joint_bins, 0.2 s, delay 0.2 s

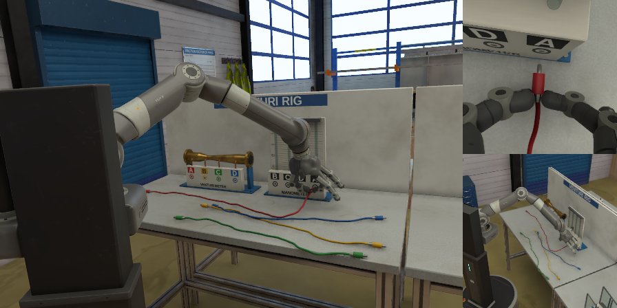R joints 37 60 -44 80 62 52 -7, 439 -662 57, 35 -29 -89, -47 -88 10, 6, tips 0 -18 159, 30 103 173, 0 12 161, -30 93 177. Torso joints 787. Base. Camera -824 -316 479, 98 -4 -20, -5 -100 -6

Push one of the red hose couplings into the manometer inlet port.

129 130 128 123 127 129 131 0 128 128 128 128 128 128 128 128 128 128 129 128 128 128 128 128
